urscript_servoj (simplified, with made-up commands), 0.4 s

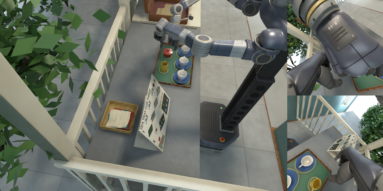R joints 27 96 -109 71 137 -58 -73, 519 -52 318, 3 -2 -100, -17 99 -3, 33, tips 15 13 125, 15 80 125, 6 43 74, -10 40 66, -21 39 59. L joints 1 90 -103 38 124 -60 -53, 616 -53 317, 1 10 -99, -16 98 10, 34, tips 15 -13 125, 15 -80 126, 6 -44 74, -10 -40 66, -21 -39 60. Torso joints 757. Base. Camera 520 1064 1270, 11 -56 -82, -98 -20 0
right: servoj([0.4650, 1.6769, -1.8990, 1.2316, 2.3857, -1.0125, -1.2815])
right: rq_move(166)
right: set_thumb([0.015, 0.013, 0.125])
right: set_index([0.015, 0.080, 0.125])
right: set_middle([0.006, 0.043, 0.074])
right: set_ring([-0.010, 0.040, 0.066])
right: set_little([-0.021, 0.039, 0.059])
left: servoj([0.0094, 1.5718, -1.7992, 0.6589, 2.1661, -1.0456, -0.9240])
left: rq_move(165)
left: set_thumb([0.015, -0.013, 0.125])
left: set_index([0.015, -0.080, 0.126])
left: set_middle([0.006, -0.044, 0.074])
left: set_ring([-0.010, -0.040, 0.066])
left: set_little([-0.021, -0.039, 0.060])
set_torso([0.757])
set_base([0.000, 0.000, 0.0000])

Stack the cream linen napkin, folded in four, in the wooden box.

halt
